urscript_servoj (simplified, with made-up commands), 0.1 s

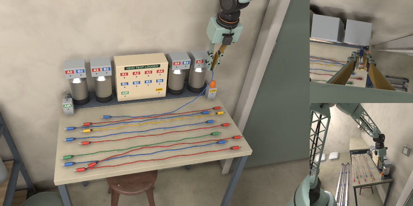R joints 71 20 112 -7 36 25, 243 -688 207, 0 -22 -97, -100 1 0, 12. Torso joints 15. Base. Camera 772 299 847, -20 -75 -63, -97 22 4
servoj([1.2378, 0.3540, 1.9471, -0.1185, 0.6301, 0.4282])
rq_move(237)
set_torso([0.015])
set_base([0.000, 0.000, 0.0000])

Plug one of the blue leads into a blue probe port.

servoj([1.2424, 0.3654, 1.9285, -0.1185, 0.6341, 0.4241])
rq_move(255)
set_base([0.000, 0.000, 0.0001])
